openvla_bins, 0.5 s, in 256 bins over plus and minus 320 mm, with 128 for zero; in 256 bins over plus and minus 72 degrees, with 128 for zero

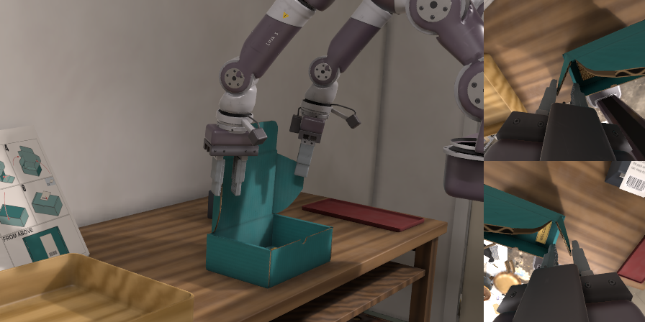R 133 18 1657, -21 95 22, 10 -20 97, 30. L -30 52 1441, -12 94 31, 93 0 36, 30. Base. Camera 503, 5 -98 -18

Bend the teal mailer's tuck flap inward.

130 109 129 127 125 128 118 128 105 121 128 130 130 81 128 128 128
